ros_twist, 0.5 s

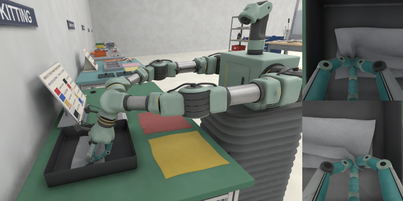R 731 -55 30, 37 0 -93, -46 -87 -19, 2, tips 0 -7 145, 15 7 143, 3 3 144. L 754 95 30, 41 1 -91, 47 -86 20, 1, tips 0 9 144, 9 -5 143, -7 -3 144. Base. Camera 642 705 481, -18 -91 -37, -98 22 -5

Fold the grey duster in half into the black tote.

right_twist: {linear: {x: -0.005, y: 0.000, z: -0.005}, angular: {x: 0.01, y: -0.02, z: 0.00}}
right_gripper: {position: 0.002}
right_thumb: {thumb_x: 0.000, thumb_y: 0.000, thumb_z: 0.000}
right_index: {index_x: 0.000, index_y: 0.000, index_z: 0.000}
right_middle: {middle_x: 0.000, middle_y: 0.000, middle_z: 0.000}
left_twist: {linear: {x: -0.017, y: 0.002, z: -0.003}, angular: {x: 0.00, y: -0.02, z: 0.00}}
left_gripper: {position: 0.000}
left_thumb: {thumb_x: 0.000, thumb_y: 0.000, thumb_z: 0.000}
left_index: {index_x: 0.000, index_y: 0.000, index_z: 0.000}
left_middle: {middle_x: 0.000, middle_y: 0.000, middle_z: 0.000}
cmd_vel: {linear: {x: 0.000, y: 0.000}, angular: {z: 0.000}}
